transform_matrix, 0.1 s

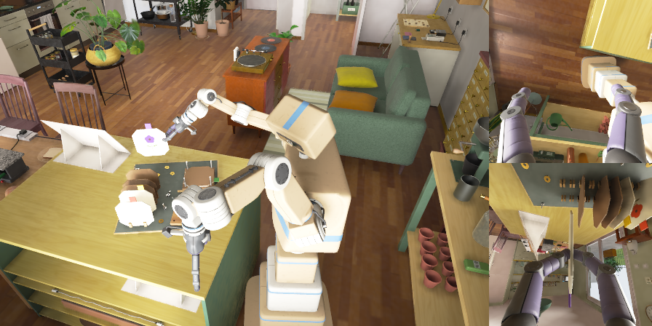R 639 -344 325, 76 8 -65, -10 99 0, 0, tips 0 -6 145, 0 8 146. L 339 425 442, 0 0 -100, 0 -100 0, 126, tips 0 75 146, 0 -74 147. Base. Camera 182 969 1241, 4 -78 -63, -100 -4 -1
right matrix: -0.644 -0.100 0.758 0.639 -0.063 0.995 0.078 -0.344 -0.762 0.003 -0.647 0.325; gripper: 0.000; thumb: 0.000 -0.006 0.145; index: 0.000 0.008 0.146
left matrix: 1.000 0.000 -0.002 0.339 0.000 -1.000 -0.001 0.425 -0.002 0.001 -1.000 0.442; gripper: 0.126; thumb: 0.000 0.075 0.146; index: 0.000 -0.074 0.147
base: 0.000 0.000 0.000

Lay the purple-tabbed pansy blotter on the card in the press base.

right matrix: -0.644 -0.101 0.758 0.639 -0.063 0.995 0.079 -0.344 -0.763 0.003 -0.647 0.325; thumb: 0.000 0.019 0.130; index: 0.000 -0.029 0.120
left matrix: 1.000 0.000 -0.002 0.339 0.000 -1.000 0.000 0.425 -0.002 0.000 -1.000 0.442
